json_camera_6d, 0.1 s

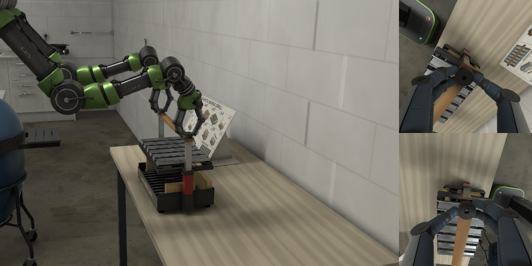R -36 -1 1588, -2 96 27, -84 13 -52, 25, tips 0 -21 144, 12 21 146, -12 22 147. L -162 -103 1948, -2 96 27, 69 -18 70, 26, tips 0 21 144, 12 -22 146, -12 -22 146. Base. Camera 728, 2 -96 -26
{"right": {"position": [-0.036, -0.001, 1.588], "rotation": [0.539, 0.241, -0.807, -0.842, 0.127, -0.525], "gripper": 0.025, "thumb": [0.000, -0.021, 0.144], "index": [0.012, 0.021, 0.146], "middle": [-0.012, 0.022, 0.147]}, "left": {"position": [-0.162, -0.103, 1.948], "rotation": [-0.722, -0.201, 0.662, 0.691, -0.176, 0.701], "gripper": 0.026, "thumb": [0.000, 0.021, 0.144], "index": [0.012, -0.022, 0.146], "middle": [-0.012, -0.022, 0.146]}, "base": [0.000, 0.000, 0.000]}

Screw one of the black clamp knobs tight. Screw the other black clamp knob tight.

{"right": {"position": [-0.037, -0.003, 1.590], "rotation": [0.880, 0.144, -0.453, -0.475, 0.226, -0.851], "gripper": 0.030, "thumb": [0.000, -0.024, 0.144], "index": [0.012, 0.024, 0.146], "middle": [-0.012, 0.025, 0.147]}, "left": {"position": [-0.162, -0.104, 1.948], "rotation": [-0.941, -0.113, 0.319, 0.338, -0.241, 0.910], "gripper": 0.030, "thumb": [0.000, 0.023, 0.144], "index": [0.012, -0.025, 0.146], "middle": [-0.012, -0.025, 0.146]}, "base": [0.000, 0.000, 0.001]}
